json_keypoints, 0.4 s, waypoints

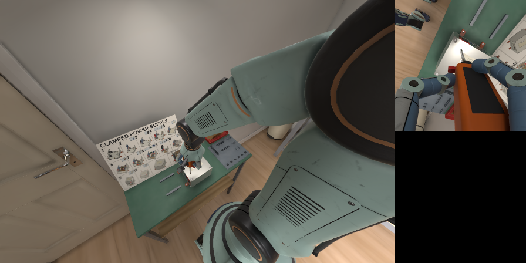R 300 9 247, 12 -4 -99, 99 0 12, 33, tips 0 -14 144, 35 6 145, -15 19 146. Base. Camera 35 165 769, 56 -39 -73, -57 -82 0
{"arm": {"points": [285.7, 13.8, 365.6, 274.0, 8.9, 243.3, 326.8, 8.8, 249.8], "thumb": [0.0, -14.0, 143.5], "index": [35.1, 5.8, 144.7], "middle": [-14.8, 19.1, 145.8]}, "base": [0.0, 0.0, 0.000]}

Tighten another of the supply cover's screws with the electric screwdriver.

{"arm": {"points": [263.7, 25.2, 356.6, 260.5, 18.2, 235.4, 298.4, 18.2, 240.4], "thumb": [0.0, 10.0, 127.8], "index": [-6.4, -9.1, 122.9], "middle": [19.2, -4.9, 117.8]}}
